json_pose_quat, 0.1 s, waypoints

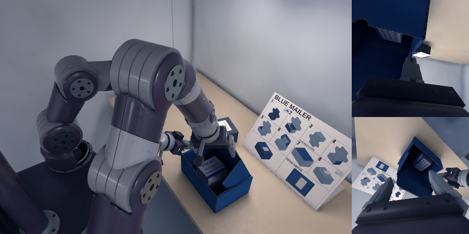R 450 -17 343, 37 7 -93, -69 69 -22, 94. L 489 183 169, 79 1 -61, -3 100 -2, 2. Base. Camera 77 -409 951, 38 65 -66, 85 -53 -3
{"right": {"position": [0.450, -0.017, 0.343], "rotation": [0.184, -0.391, 0.901, -0.044], "gripper": 0.094}, "left": {"position": [0.489, 0.183, 0.169], "rotation": [0.442, -0.020, 0.897, -0.002], "gripper": 0.002}, "base": [0.000, 0.000, 0.000]}

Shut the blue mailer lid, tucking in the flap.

{"right": {"position": [0.460, -0.003, 0.366], "rotation": [0.167, -0.482, 0.859, -0.053]}, "left": {"rotation": [0.442, -0.021, 0.897, -0.006], "gripper": 0.000}}
